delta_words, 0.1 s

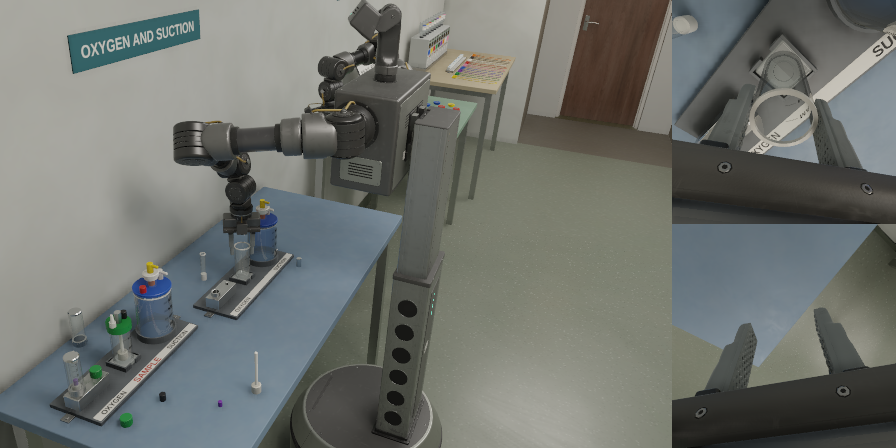R 15 768 2145, 0 100 0, -46 0 89, 52. L -240 936 1608, 0 100 0, 99 0 17, 50. Base. Camera 1052, 3 46 89, 100 -6 0

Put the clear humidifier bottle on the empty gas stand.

R right 0 L down 1 near 1 tipaway 0 open 10 B500500500
